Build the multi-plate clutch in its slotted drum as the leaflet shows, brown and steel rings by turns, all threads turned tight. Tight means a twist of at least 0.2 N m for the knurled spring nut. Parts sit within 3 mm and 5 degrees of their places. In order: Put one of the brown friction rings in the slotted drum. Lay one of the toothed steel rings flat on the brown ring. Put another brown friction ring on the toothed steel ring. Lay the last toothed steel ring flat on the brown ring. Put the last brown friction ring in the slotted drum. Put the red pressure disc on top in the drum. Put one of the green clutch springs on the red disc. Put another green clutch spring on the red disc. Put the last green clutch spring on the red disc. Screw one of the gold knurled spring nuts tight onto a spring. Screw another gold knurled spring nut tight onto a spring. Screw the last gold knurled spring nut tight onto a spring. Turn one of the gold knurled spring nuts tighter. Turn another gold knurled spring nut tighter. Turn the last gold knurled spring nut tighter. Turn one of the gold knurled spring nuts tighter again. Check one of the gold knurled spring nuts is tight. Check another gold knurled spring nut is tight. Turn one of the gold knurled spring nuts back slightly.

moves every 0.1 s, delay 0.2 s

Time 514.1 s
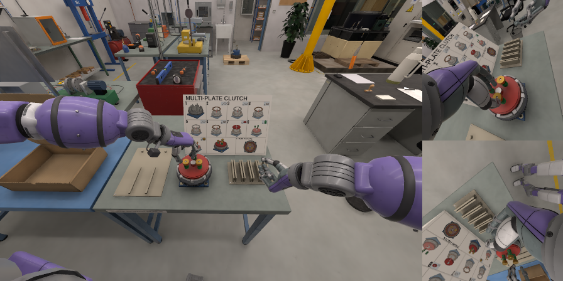C545 R546606328463533587497593464014t514523624i524550625m507552625r490543556e617542254 L476609341499600499420499440032t515477624i524430625m507430625r490460566e392535298 E514545

L516499501501456500500
L516500501500454500500e541513533
L515501500500453500500e549513534
L514503500500453501500e552515531
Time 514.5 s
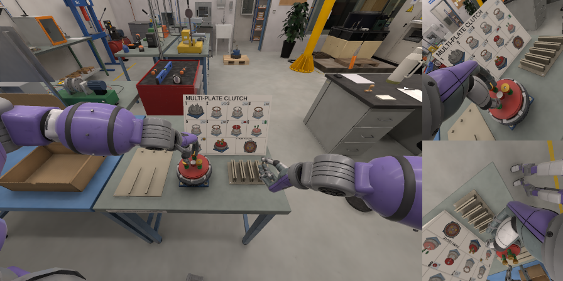C545 R546606328463533587497593464014t514523624i524550625m507552625r490543556e617542254 L481608341500600499466500406032t515477624i524430625m507430625r490460566e400541305 E514545

L511506499500454501500e551518525
L507508499500457501500e546518518
L504512499500462501500e539511513
L501513499499472501500e529501510
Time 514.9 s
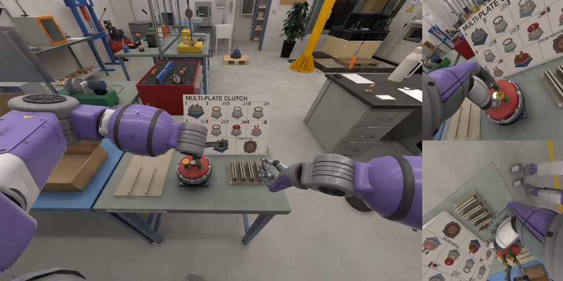C545 R546606328463533587497593464014t514523624i524550625m507552625r490543556e617542254 L486609341501600500531500405032t515477624i524430625m507430625r490460566e419547317 E514545

L500512500500482501500e520495507
L500510500500491501500e511497504
L500507500e506499502
hold
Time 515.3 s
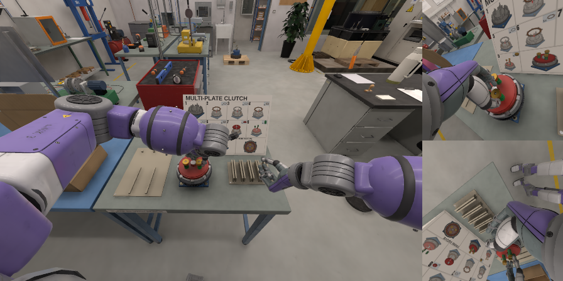C545 R546606328463533587497593464014t514523624i524550625m507552625r490543556e617542254 L487614341500600500567500426032t515477624i524430625m507430625r490460566e431549321 E514545

L500502500
L500500500
hold
Li500499500
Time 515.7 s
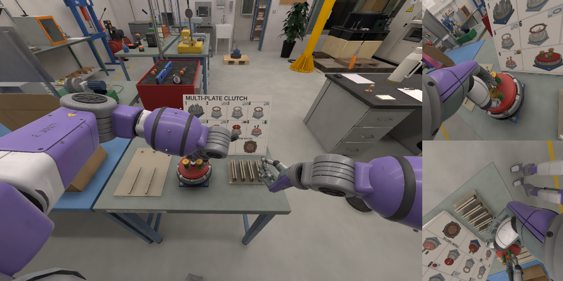C545 R546606328463533587497593464014t514523624i524550625m507552625r490543556e617542254 L487616341500600500569500428032t515477624i524430625m507430625r490460566e433549321 E514545

Lt500495500i500503500m500504500
hold
Lt500495500m500504501
Lt500495500i500503500m500504500
Li500503501m500505500
Lt500501500i500504501m500501500
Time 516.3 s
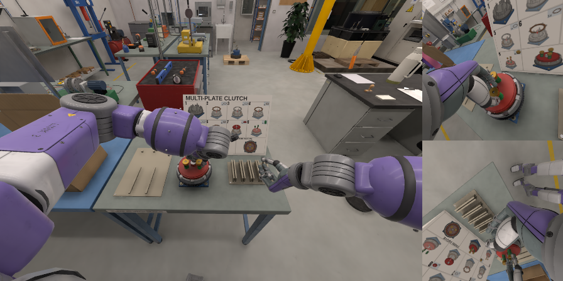C545 R546606328463533587497593464014t514523624i524550625m507552625r490543556e617542254 L487616341500600500569500428024t515472625i524433625m507434626r490460566e433549321 E514545

Li500505500
hold
Lt501484496i499506498m499508497r500500498
Lt502475492i498511496m499512495r500500497
L501500500500505500500t502478493m499510496r500500497
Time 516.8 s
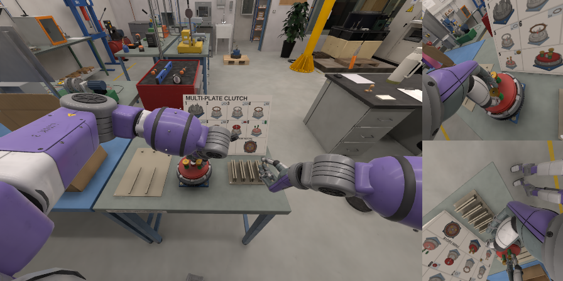C545 R546606328463533587497593464014t514523624i524550625m507552625r490543556e617542254 L487616341500600500569500428022t515473625i525437626m507435626r490460566e433549321 E514545

L500500500500513500500t502477492i497512496m499511496r500500497
L500500500500518500500r500500497
L501500500499520500500t501477492i498512496r500500497
L501500499499520500500r500500497
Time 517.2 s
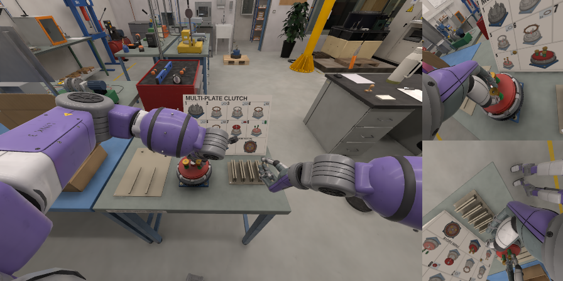C545 R546606328463533587497593464014t514523624i524550625m507552625r490543556e617542254 L487616341500600500561500420018t516470624i524437625m505438625r490460562e431548321 E514545

L501500499500520500500
L501500499500520500500t500476491i498513495m501511495r500499497e485491496
L501500499500520499500t500473489i497515494m501512494
L501500499500520499500t500470488i497516494m500514494
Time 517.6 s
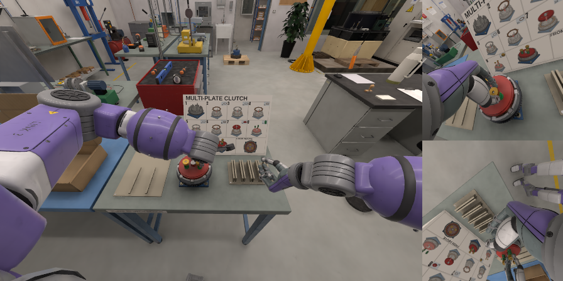C545 R546606328463533587497593464014t514523624i524550625m507552625r490543556e617542254 L487616341499600500536500407017t516469624i524437625m505438625r490460559e426546320 E514545

L501500499500520500500t501469487i497517494m499515493r500499499
L501500499500521500500
L501500499500520499500t500469487r500498499e483492492
L500499499500521499500
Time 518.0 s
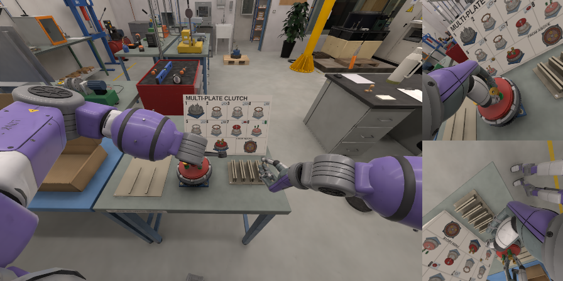C545 R546606328463533587497593464014t514523624i524550625m507552625r490543556e617542254 L488616341499600500508500400017t516469624i523436625m505437625r490458556e419543317 E514545

L500499499499521500500
L501500499499521500500
L501500499500520500500
L500500499500520499500t499470487i498518493m501515493
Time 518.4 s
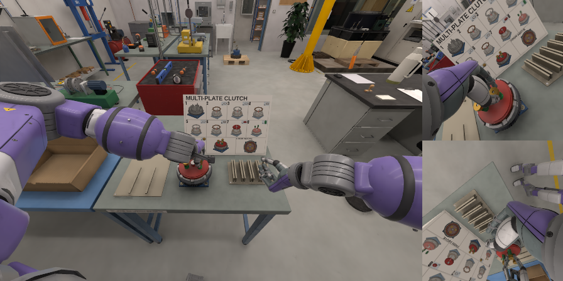C545 R546606328463533587497593464014t514523624i524550625m507552625r490543556e617542254 L487616341499600500479500402017t516469624i523436625m504437625r490457556e412540314 E514545

L500500499500520499500e489491493
L500500499500520500500
L501500499500521500500
L500499499499521500500t498470487
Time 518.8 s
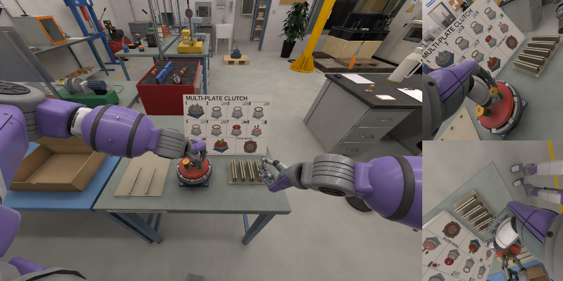C545 R546606328463533587497593464014t514523624i524550625m507552625r490543556e617542254 L487616341500600500453500412017t516469624i523436625m505437625r490457556e407538311 E514545

L500499499499520500500
L500500499500521500500
L500500499500520500500e498492499
L500500499499515500500t496470487i498518494
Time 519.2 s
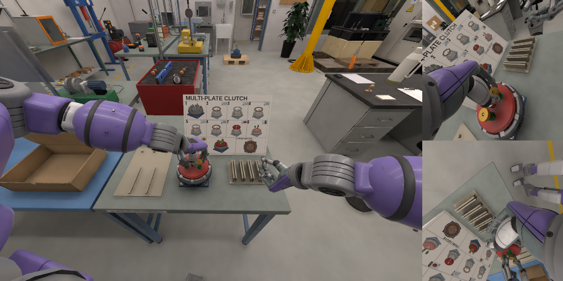C545 R546606328463533587497593464014t514523624i524550625m507552625r490543556e617542254 L487616341500600500429500429017t517469624i524436625m505437625r490457556e404534309 E514545

L501500499499508500500
hold
L500500499i497514495
hold
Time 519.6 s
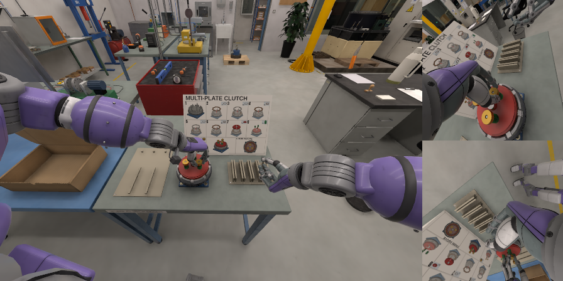C545 R546606328463533587497593464014t514523624i524550625m507552625r490543556e617542254 L487616340500600500418500442016t516469624i525439625m505437625r490457556e404531309 E514545

L499500500500504500500e498502498
L499500500500510500500e499500498
L499500500500514500500e500498500
L499500500500515500500e502497501
L499500500500515500500e502498502
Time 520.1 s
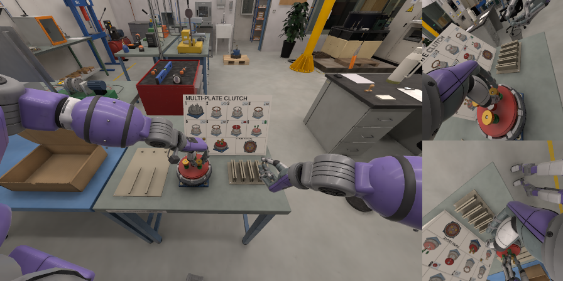C545 R546606328463532587497593464014t514523624i524550625m507552625r490543556e617542254 L487616341500600500415500447016t516469624i525439625m505436625r490457556e404532309 E514545

L500500500500515500500t495470487e502500501
L500500499500515500500
L500500499500516500500
L500500499500512500500i497516494
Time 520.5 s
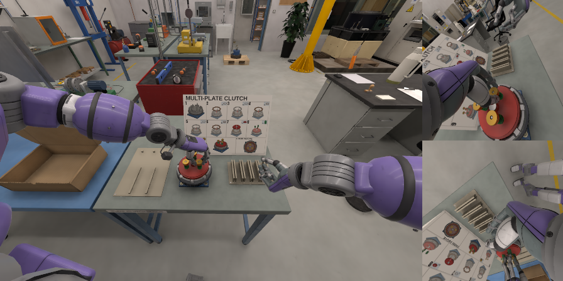C545 R546606328463533587497593464014t514523624i524550625m507552625r490543556e617542254 L487616341500600500406500465017t515469624i525437625m505437625r490457556e404531309 E514545

hold
hold
L500500499500502501500
L500500499500507501500
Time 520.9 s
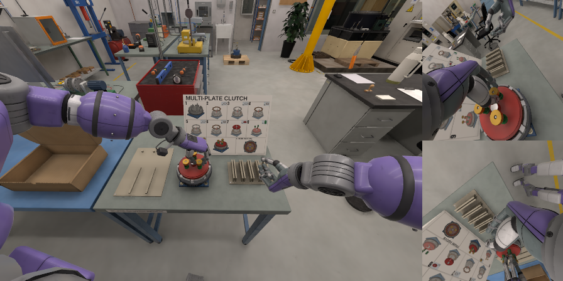C545 R546606328463533587497593464014t514523624i524550625m507552625r490543556e617542254 L487616341500600500402500480016t515468624i525437625m505437625r490457556e405532309 E514545

L500500499500512500500
L500500499500515500500
L500500499500515500500
L500500499500516500500
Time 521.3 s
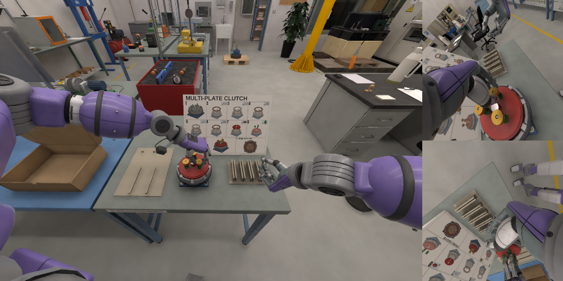C545 R546606328463533587497593464014t514523624i524550625m507552625r490543556e617542254 L487616341500600500401500488016t515468624i525437625m505437625r490457556e405534310 E514545

L500500499500516500500
L500500500500515500500
L500500500499514500500
L501499499500510500500
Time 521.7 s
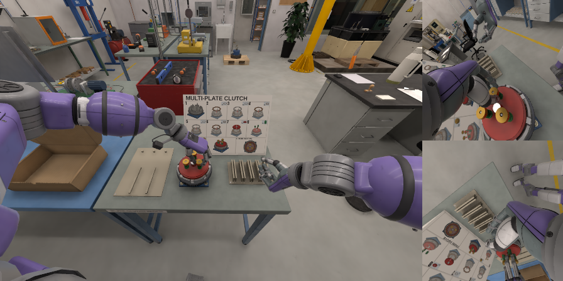C545 R546606328463533587497593464014t514523624i524550625m507552625r490543556e617542254 L487616341500600500400500509016t516468624i525438625m505437625r490457556e406537310 E514545

L500500499500505500500
hold
Lt493470487m500517492
L500500501500501500500
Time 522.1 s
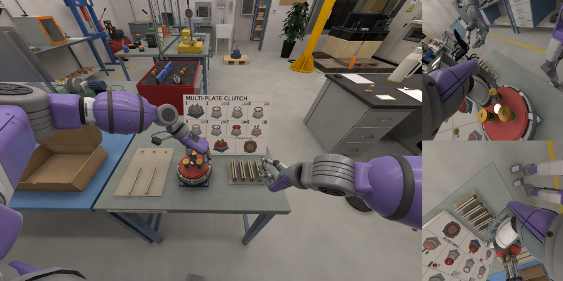C545 R546606328463533587497593464014t514523624i524550625m507552625r490543556e617542254 L487616341500600500402500522015t517468624i525440625m505436625r490457556e408539312 E514545

L500500501500506500500
L500500502500512500500
L500500502500515500500
L501500502501515500500e511500507
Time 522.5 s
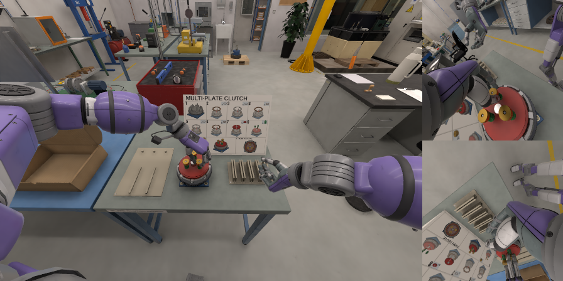C545 R546606328463533587497593464014t514523624i524550625m507552625r490543556e617542254 L487616341500600499404500527015t516468624i525440625m505436625r490457556e409540312 E514545

L501500502501515500500
L501500502500515500500t491471487i497511496m501518492
L501500502500515500500
L501500503501515500500t488471486
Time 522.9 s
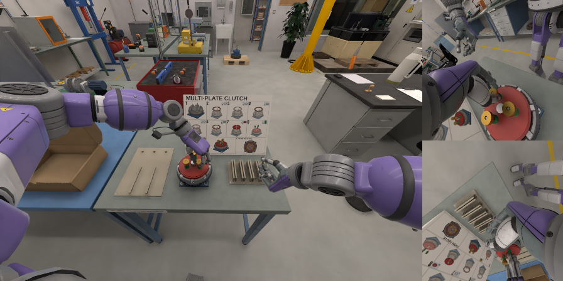C545 R546606328463533587497593464014t514523624i524550625m507552625r490543556e617542254 L487616341500600500411500546014t519468624i524441624m504436625r490457556e412540314 E514545

L502499504501509500500
hold
Lt488472487i499508497m499518492
L502499505501501500500
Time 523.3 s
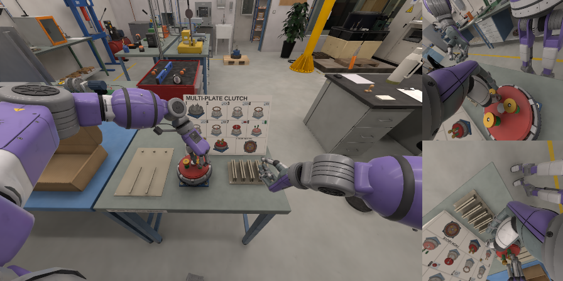C545 R546606328463533587497593464014t514523624i524550625m507552625r490543556e617542254 L486616340500600499420500560013t518467624i523443624m507436626r490457556e416542316 E514545

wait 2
Lt495479492i498505498m500514494
L503499505t496493498i499502499m500505498
L504499504t500501500i500499500m500499500
Lt499501500
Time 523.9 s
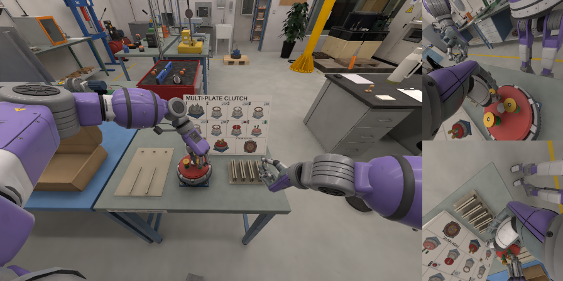C545 R546606328463532587497593464014t514523624i524550625m507552625r490543556e617542254 L486616340500600499420500560012t519466624i524443624m506435626r490457556e416542316 E514545

Lt498501500i500499500m500498500
L502500503t497501500i500499500m500497500
Lt496505500i500494500m500495500r500501502
L501500502t495507499i500491500r500501505
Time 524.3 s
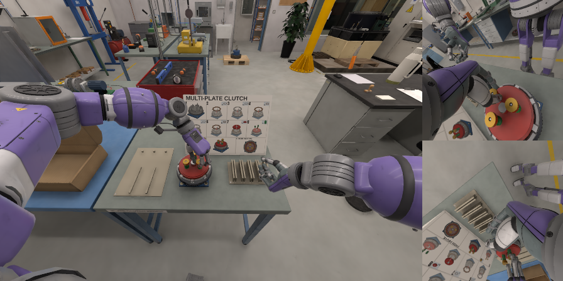C545 R546606328463533587497593464014t514523624i524550625m507552625r490543556e617542254 L487616341500600500420500560018t521470624i524440624m507434626r490457556e417542316 E514545

Lt494507499i500490500r500503506
Lt497504500i499494501r500502506
Lt499500501i499499501r500501505
Lm500501499
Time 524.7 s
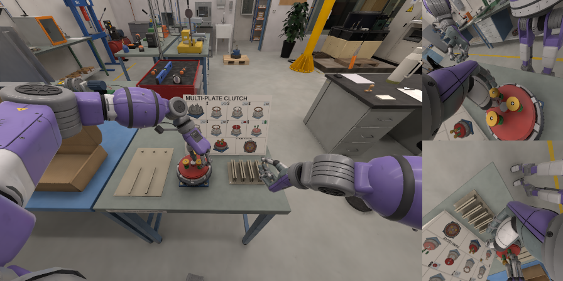C545 R546606328463533587497593464014t514523624i524550625m507552625r490543556e617542254 L487616341500600500420500560032t516477624i524431625m507429626r490459560e417542316 E514545

L501500500500499500500i500501500r500500502
L501498500500495500500
L500495500500489500500r500500501
L499490500500479500500e483489492
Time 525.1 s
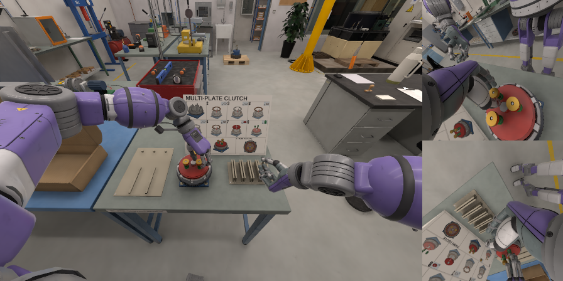C545 R546606328463533587497593464014t514523624i524550625m507552625r490543556e617542254 L487616341500600500420500560032t515477625i523430625m507430625r490460565e417542317 E514545

L500487500500469500500e477485488
L499486501500461500500e474482485
L498488503500457500500e477480484
L497491505500460500500e483480487
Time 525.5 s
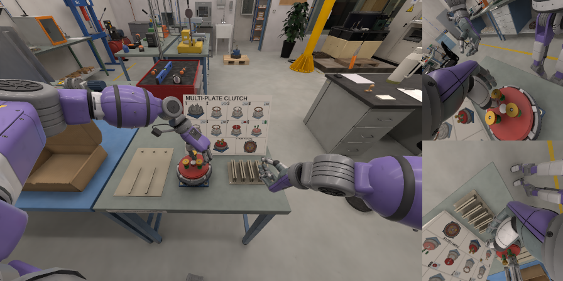C545 R546606328463533587497593464014t514523624i524550625m507552625r490543556e617542254 L487612341499600500406499535032t515477625i524430625m507430625r490460566e411538313 E514545

L497495506500465499500e491482492
L497499505500467500500e493488495
L497498506500468500500
L496499507500468500500
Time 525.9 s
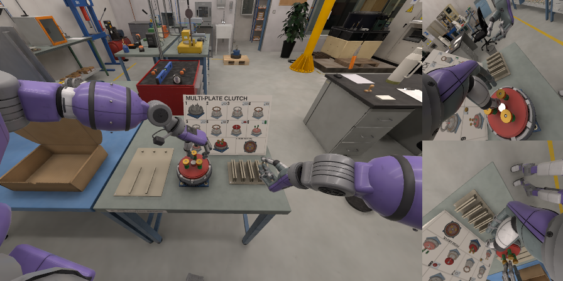C545 R546606328463533587497593464014t514523624i524550625m507552625r490543556e617542254 L486609343499600500402499480032t515477625i524430625m507430625r490460566e404530309 E514545

L496500508500465500500
L495501509500460500500
L495499511501456500500
L494499512501452500500e513512510
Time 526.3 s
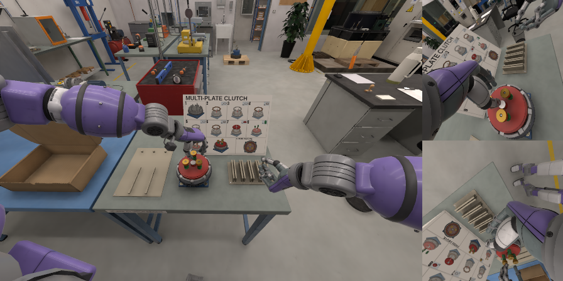C545 R546606328463532587497593464014t514523624i524550625m507552625r490543556e617542254 L485608345499600499421499438032t515477625i524430625m507430625r490460566e401530307 E514545

L495500511501452500500e521508515
L495501511501452500500e528507519
L495503509500453501500e532509521
L496506506500453501500e536511521
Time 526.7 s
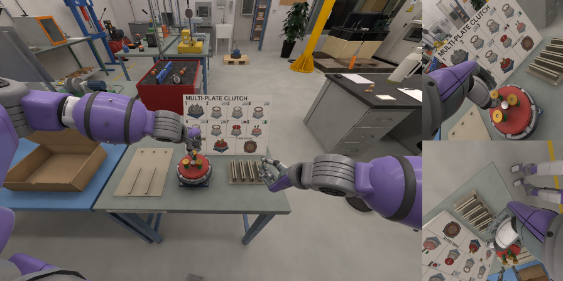C545 R546606328463532587497593464014t514523624i524550625m507552625r490543556e617542254 L482608350500600499474500403032t515477625i524430625m507430625r490460566e406535310 E514545

L498507504500454501500e537512519
L500509501500459501500e535513515
L500512499499467501500e529514511
L500512499500477501500
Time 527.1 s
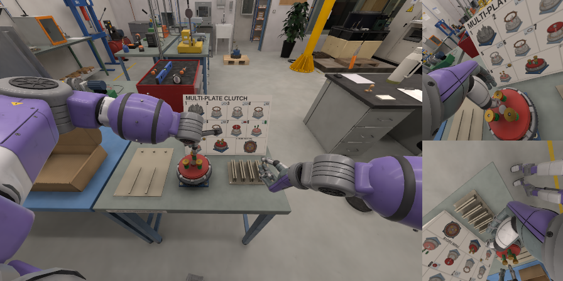C545 R546606328463533587497593464014t514523624i524550625m507552625r490543556e617542254 L481610353501600500539500408032t515477625i524430625m507430625r490460566e419539318 E514545

L500511500500487501500
L500508500
L500505500
hold
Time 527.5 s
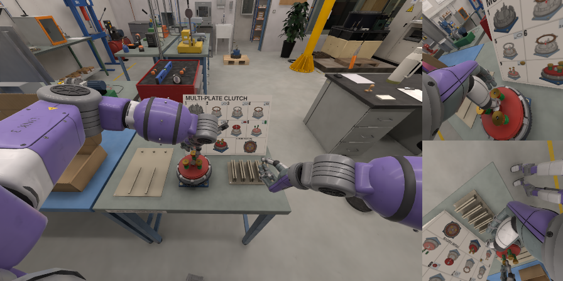C545 R546606328463533587497593464014t514523624i524550625m507552625r490543556e617542254 L481614353500600500568500427032t515477625i524430625m507430625r490460566e428544321 E514545

hold
hold
Lt500495500i500504500m500503500
Lt500494500i500505500m500505500
Lt500494500i500505500
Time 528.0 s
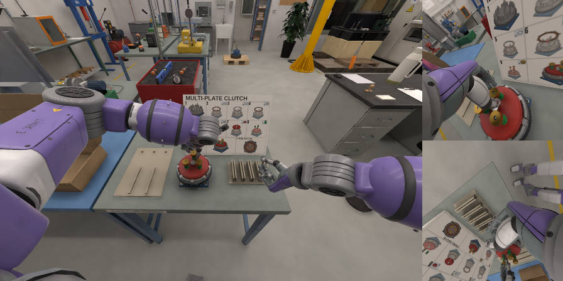C545 R546606328463533587497593464014t514523624i524550625m507552625r490543556e617542254 L481616353500600500569500428032t515476625i524430625m507430625r490460566e428545321 E514545

Lt500494500i500505500m500505500
Lt500500499i500505500m500505500
Lt500496499i500501500m500501500
L500501500t501483495i499506498m499506497r500500498
Lt503471490i498511496m499511495r500500497
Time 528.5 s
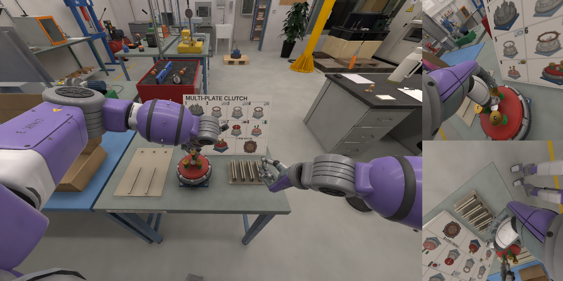C545 R546606328463533587497593464014t514523624i524550625m507552625r490543556e617542254 L481616353500600500569500428021t515472625i524436626m507436626r490460566e428545321 E514545

L500500500500502500500t504466485i498515494m499514493r500500497
L500500500500509500500t504468486r500500497
L499500500500516500500i497516494m500515493r500500497
L500500500500519500500m500514494r500500497
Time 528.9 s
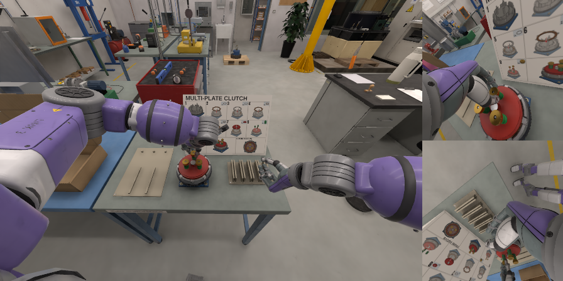C545 R546606328463533587497593464014t514523624i524550625m507552625r490543556e617542254 L481616353500600500567500426017t515468624i524437625m506436625r490460563e428545321 E514545

L500500500499520500500r500500497
L501500500499520499500e485492494
L501500500500520499500t502469486r500499497
L501500499500520500500
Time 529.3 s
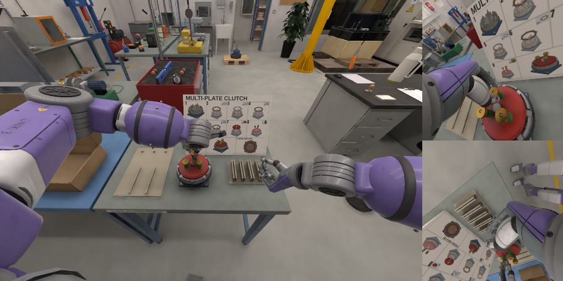C545 R546606328463533587497593464014t514523624i524550625m507552625r490543556e617542254 L481616352499600499545500411017t516468624i523436625m506437624r490460559e423543319 E514545

L501500499500521500500
L500500500500521500500i498517494r500499499
L500500500500520499500
L501500500500520499500e485493492
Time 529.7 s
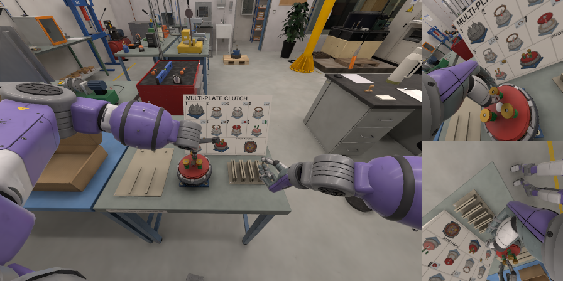C545 R546606328463533587497593464014t514523624i524550625m507552625r490543556e617542254 L481616352499600500518500402017t516468624i523436625m506436625r490459557e417541316 E514545

L501500499500520500500
L501500499500520500500
L501500499500520500500t501469487r500499499
L501500499500520499500
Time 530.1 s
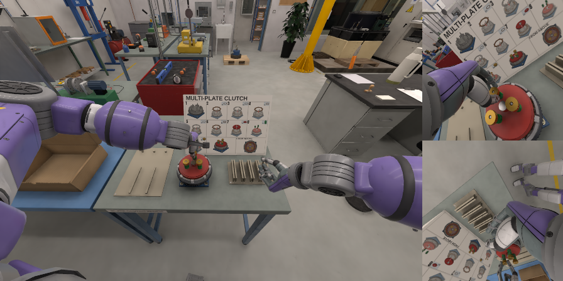C545 R546606328463533587497593464014t514523624i524550625m507552625r490543556e617542254 L481616352499600500489500401017t516468624i524436625m506436625r490458556e411539313 E514545

L501500500499520499500
L501500499499520500500
L501500499500521500500e494491496
L501500499500521500500
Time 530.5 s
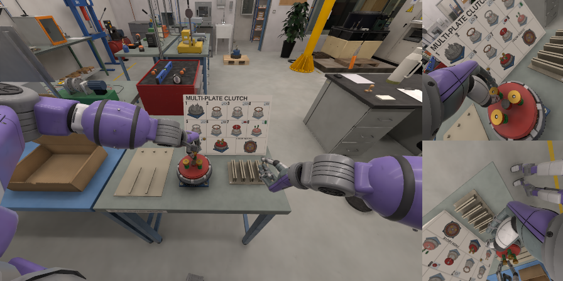C545 R546606328463533587497593464014t514523624i524550625m507552625r490543556e617542254 L481616353500600500462500408017t516468624i524436625m506437625r490457555e405538310 E514545

L501500499500521499500
L501500499499520499500
L501500499499520500500t500469487e500492500
L501500498499520500500e500497500
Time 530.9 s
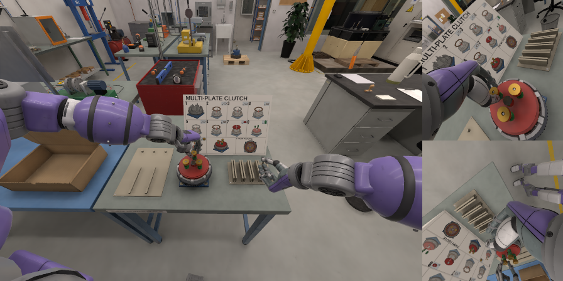C545 R546606328463533587497593464014t514523624i524550625m507552625r490543556e617542254 L481616352500600500437500423017t517468624i524436625m506437625r490457555e403534308 E514545

L501500498500518500500e499500499
L501500498500512500500
Lt498469487
L501500498499501500500
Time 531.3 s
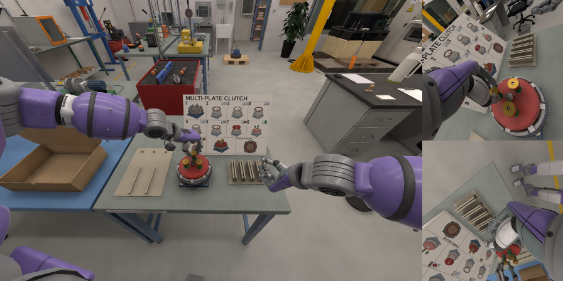C545 R546606328463533587497593464014t514523624i524550625m507552625r490543556e617542254 L481616352500600500419500441017t517468624i524436625m505437625r490457555e403532308 E514545

hold
hold
L501500498499506500500t496469487e500502500
L501500498499512500500
